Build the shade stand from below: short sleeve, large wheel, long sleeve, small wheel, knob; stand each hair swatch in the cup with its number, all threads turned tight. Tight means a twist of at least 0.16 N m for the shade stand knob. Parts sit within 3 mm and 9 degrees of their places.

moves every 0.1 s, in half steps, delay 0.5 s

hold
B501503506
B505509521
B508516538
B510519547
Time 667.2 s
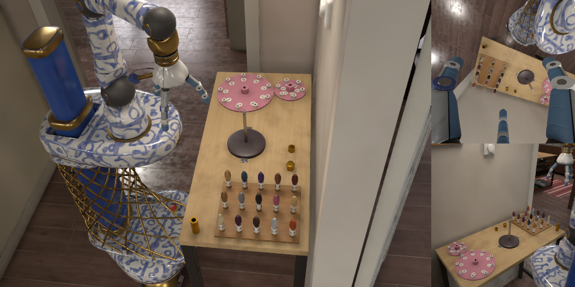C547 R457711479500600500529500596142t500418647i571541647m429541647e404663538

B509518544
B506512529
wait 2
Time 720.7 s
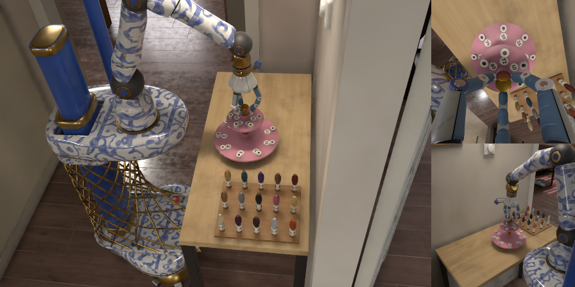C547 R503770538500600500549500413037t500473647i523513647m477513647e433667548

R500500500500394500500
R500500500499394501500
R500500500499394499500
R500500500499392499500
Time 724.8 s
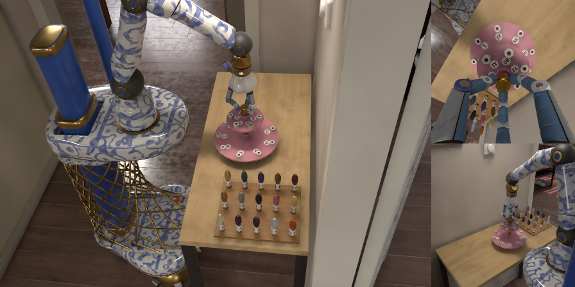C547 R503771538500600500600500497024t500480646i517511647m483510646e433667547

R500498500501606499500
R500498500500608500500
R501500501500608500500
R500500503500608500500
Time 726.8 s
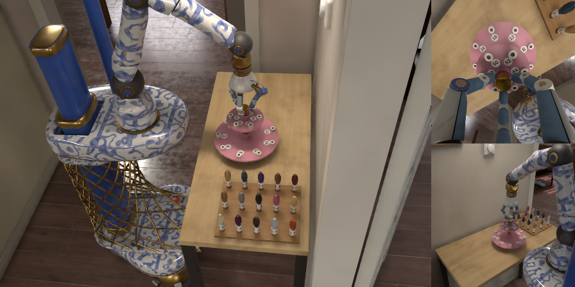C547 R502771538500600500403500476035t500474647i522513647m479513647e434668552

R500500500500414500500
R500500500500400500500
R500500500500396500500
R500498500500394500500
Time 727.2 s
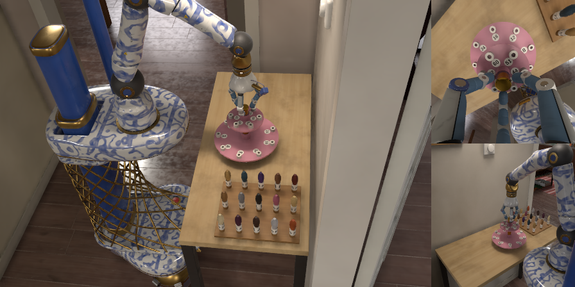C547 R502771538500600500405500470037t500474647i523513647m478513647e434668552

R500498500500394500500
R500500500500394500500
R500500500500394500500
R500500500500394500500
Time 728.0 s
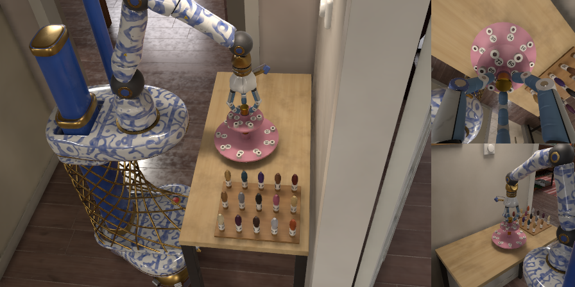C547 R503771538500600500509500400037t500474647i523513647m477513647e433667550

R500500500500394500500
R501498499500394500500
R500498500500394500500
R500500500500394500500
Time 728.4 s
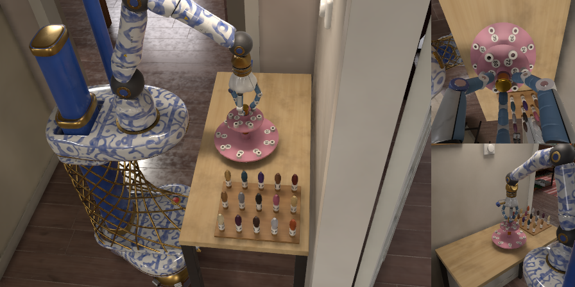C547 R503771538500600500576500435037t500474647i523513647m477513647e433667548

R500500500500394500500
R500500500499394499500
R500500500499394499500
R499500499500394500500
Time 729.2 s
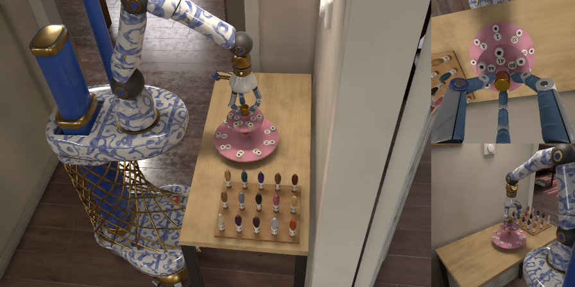C547 R503771538500600500567500574037t500474647i523513647m477513647e433667546

R500500500500394500500
R500500500499400499500t500505500i496498500m504497500
R500498500499416499500i496497500
R500500500500438500500t500505500i496497500m504497500
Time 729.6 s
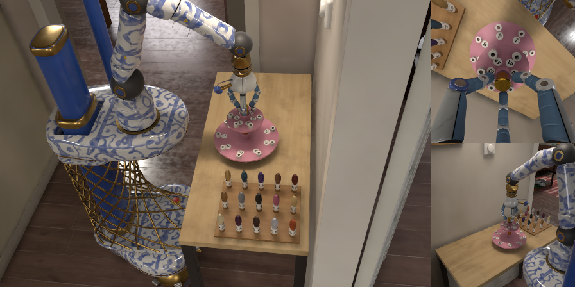C547 R503771538500600500496500600037t500474647i523513647m477513647e432667544

R500500500500468500500t500506500i496497500m504497500
Rt500501500i500499500m504498500
Rt500503499i497498499m503499499
Rt500510495i489493494m510495494
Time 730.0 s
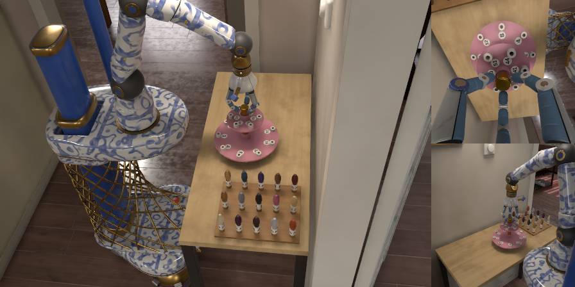C547 R503771538500600500429500570035t500475647i522513647m478513647e432668541

Rt500514493i483490491m515492491
hold
Rm514492493
R499500501t500512495i485490492
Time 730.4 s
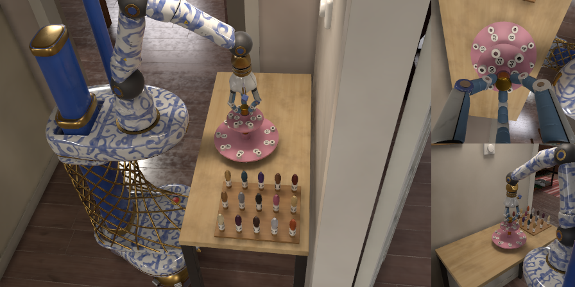C547 R503771538500600500412500547027t500479648i519512647m482510647e432668541

hold
Rt500513494i484489491m515492492
Rt500515493i482488490m517491491
R500500500500502500500t500518492i479487488m520489489
R500500500500522500500
R500500500501546501500t500516492i480488489m518490490
R499500501501574501500t500512494i485491492m514493493
R499500501500594500500t500513494i484490491m514492492
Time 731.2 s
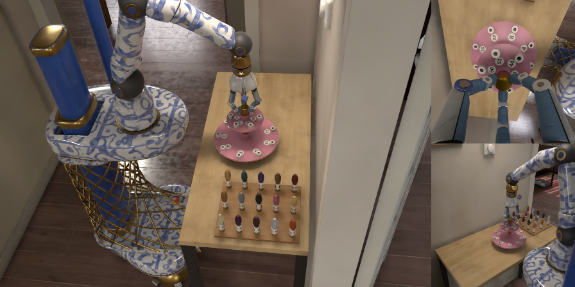C547 R503771538500600500412500547024t500480646i518511646m483509646e432668541

R499500501500606500500t500515493i482489490m516491491
R497500500501608501500t500517492i479489489m518490490
R497500500501608501500t500518491i478488488m519489489
R499500501500606500500i479488488
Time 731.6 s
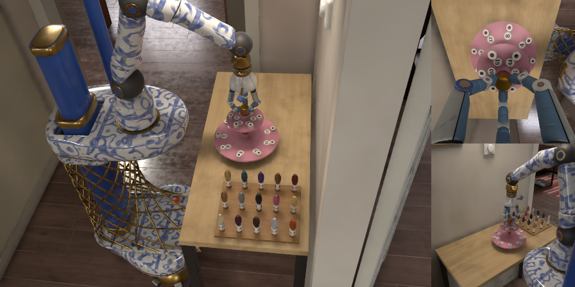C547 R503771538500600500425500566024t500480646i518510646m484509646e432668541

R499500501500606500500
R499500501501608501500
R499500501501608501500
R499500501500606500500
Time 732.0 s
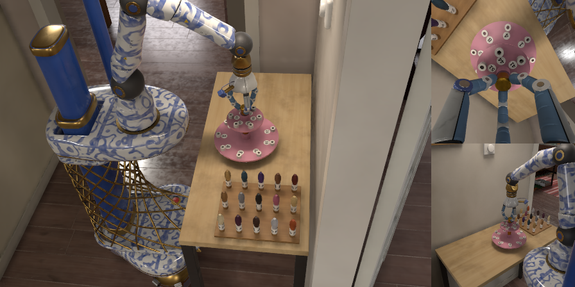C547 R503771538500600500491500600024t500480646i518510646m483509646e433668543

R497498503500606500500
R497498503500608500500
R500500503503608500500
R500500503503608500500i480487488m521490488
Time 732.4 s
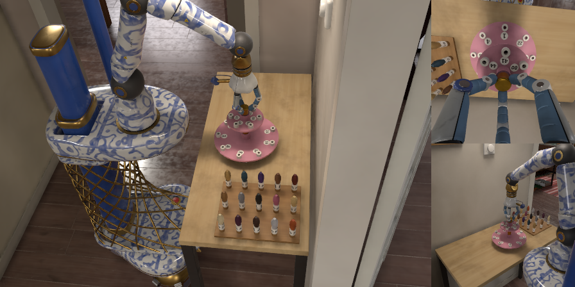C547 R503771538500600500564500577024t500480646i517510646m483509646e433668545

R500498503500608500500
R500498503500608500500
R500500503500608500500
R500500503500606500500
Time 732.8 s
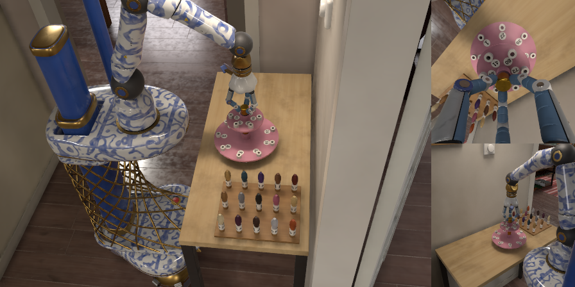C547 R503771538500600499599500510024t500480646i517511646m483509646e433667546

R500498503500606500500
R501498501501608499500
R501500501501608499500
R501498501500608500500
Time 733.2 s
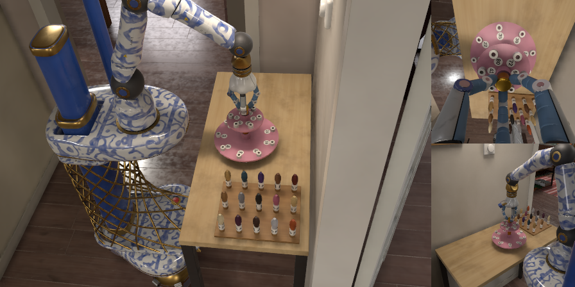C547 R502771538500600500578500437024t500480646i518511646m483509646e433667548

R501498501500608500500
R501498501500608500500
R501498501501608499500
R501498501501606499500t500514494i482488490m517490491
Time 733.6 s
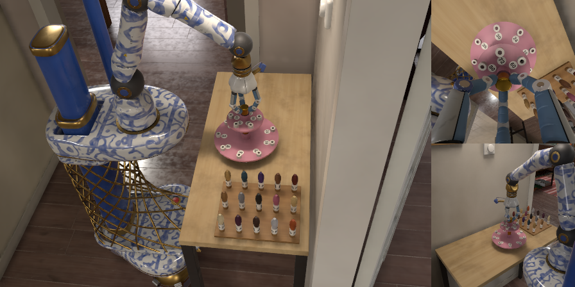C547 R502771538500600500511500401024t500481646i518511646m484510646e433667549

R500498500500592500500t500506498i492495497m507495497
R501500499500574500500t500499500i500501500m499500500
R501500499500546500500i501501500m499501500
R500500500500520500500t500499500m499501500
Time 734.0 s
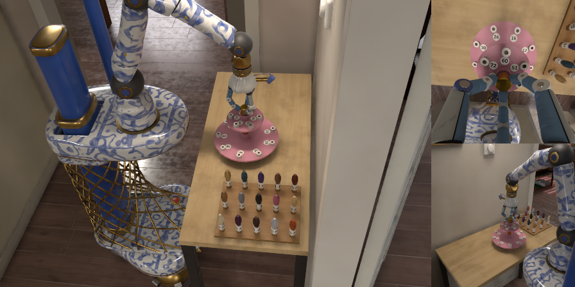C547 R502771538499600500437500422024t500481646i518511646m484510646e434667551

Rt500498500i501501500m499501500
Rt500496500i503502500m497501500
Rt500497499i503502499
Rt500498500i502501500m497501500
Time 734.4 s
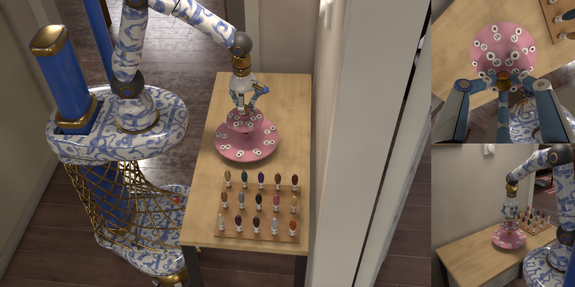C547 R503771538500600500404500472027t500479647i519511647m482511646e434667552

Rt500499500
R499500499500494500500m498501500
R500500497500486500500t500499500
R501500499500468500500
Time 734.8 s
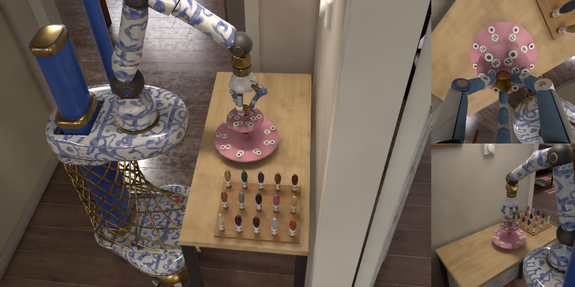C547 R503771538500600500403500477032t500476646i522513647m480512646e434667552

R500500500500448500500
R500498500500424500500
R500498500500406500500
R500500500500396500500
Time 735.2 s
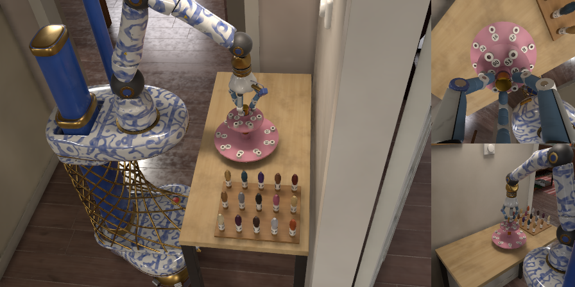C547 R502771538500600500404500474036t500474646i523513647m478513646e434667552

R500500500499392499500
R500500500499394499500
R500500500500394500500
R500500500500394500500
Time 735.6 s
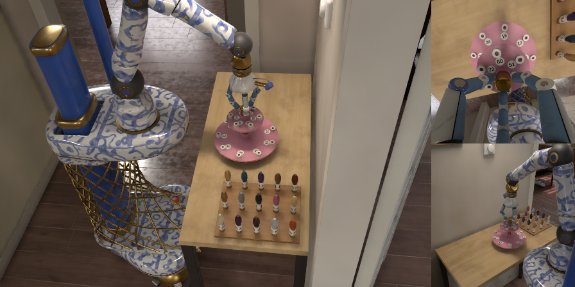C547 R503771538500600500424500435037t500474646i523513647m477513646e434668551

R500500500500394500500
R500498500500394500500
R500500500500392500500
R500500500500394500500
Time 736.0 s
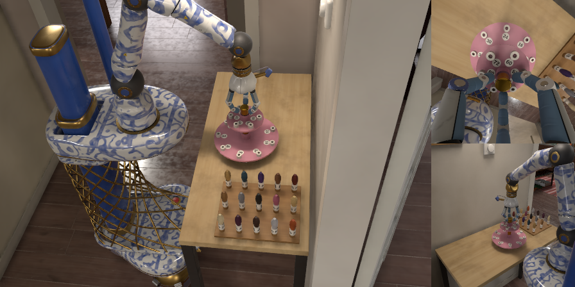C547 R503771538500600500491500400037t500474646i523513647m477513646e433667550

R499500499500394500500
R500498500500394500500
R500500500499394499500
R500500500499394499500
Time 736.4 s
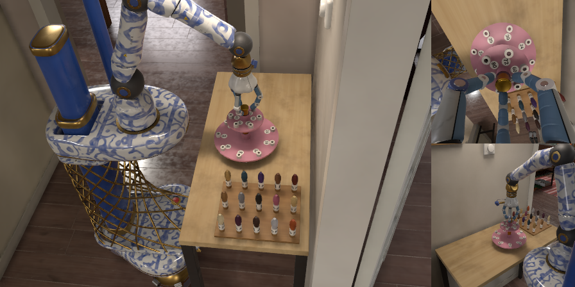C547 R503771538500600500563500422037t500474646i523513647m477513646e433667549

R500500500500394500500
R500500500499394501500
R500500500500392500500
R500498500500394500500
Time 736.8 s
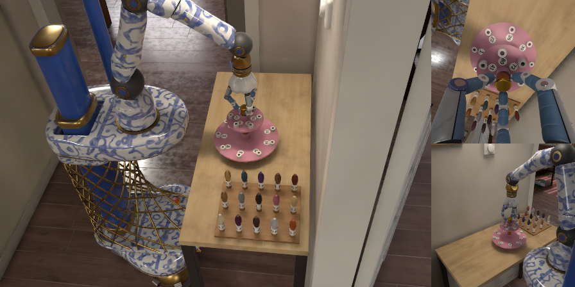C547 R503771538500600500599500489037t500474646i523513647m477513646e433667547

R500498500499394499500
R500500500499394499500
R500500500500394500500
R500500500500394500500
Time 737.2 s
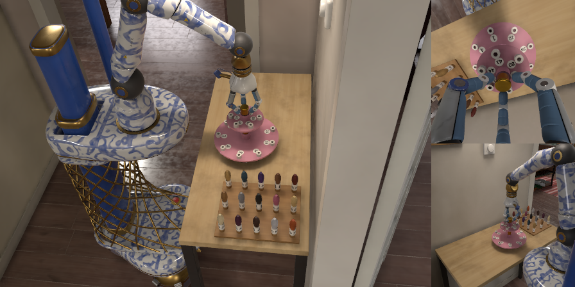C547 R503771538500600500579500561037t500474646i523513647m477513646e433667546

R500498500499394499500
R500498500499394499500
R500500500500396500500t500501500i498499500m502499500
R500500500500410500500t500504500i495497500m504497500
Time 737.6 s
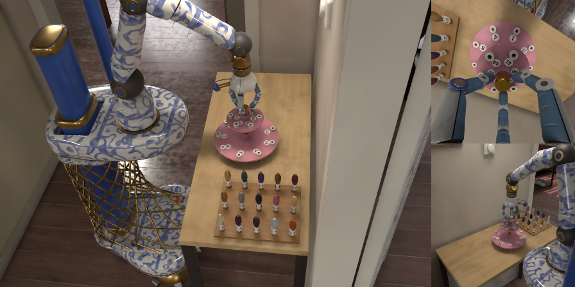C547 R502771538500600500513500599037t500474646i523513647m477513646e433667544

R500500500500428500500
R500500500500456500500t500504500i495497500m504497500
Rt500504500i498499500m504498500
R500500500t500499500i500499499m504498500
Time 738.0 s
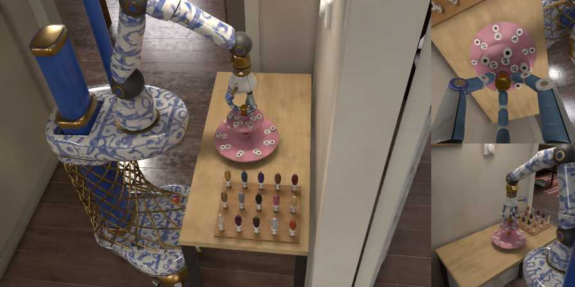C547 R503771538500600500440500580037t500474646i523513647m477513646e432668543

Rt500502499i495496497m504498498
R500500500500504500500t500509496i486491493m512493494
R500500500500524500500t500513495i483490492m515492492
R500498500500550500500
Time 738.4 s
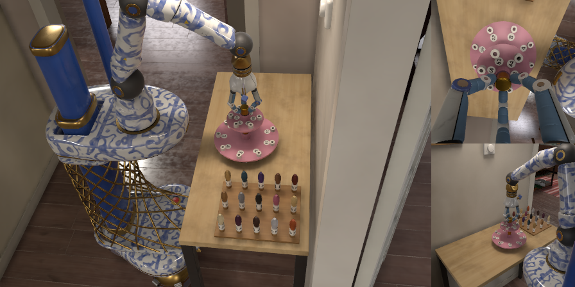C547 R503771538500600500412500547028t500478646i519512647m481511647e433668541

R500498500500576500500
R500498500500596500500m513491492
R500498500500604500500t500513494i482490491m516490491
R499500499500608500500t500515493i480489489m518489489
